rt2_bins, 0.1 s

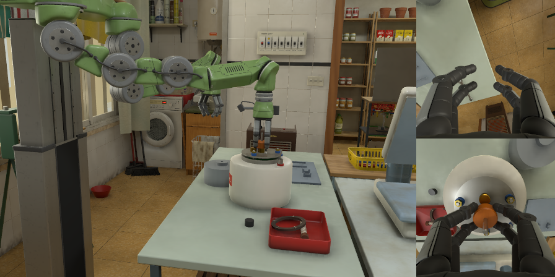R 625 123 207, 0 1 -100, -3 100 1, 24, tips 21 -20 145, 18 20 146, -18 19 146, -18 -20 146. L 334 592 231, 0 0 -100, -94 34 0, 33, tips 18 24 147, 18 -25 147, -18 -24 147, -18 24 146. Base. Camera 728 -1175 503, -22 95 -21, 97 23 1

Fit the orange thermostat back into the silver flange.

0 128 128 128 128 128 128 202 128 127 128 128 129 128 128 129 128 128 127 128 128 128 128 128 128 128 187 128 128 128 128 128 128 128 128 128 128 128 128 128 128 128
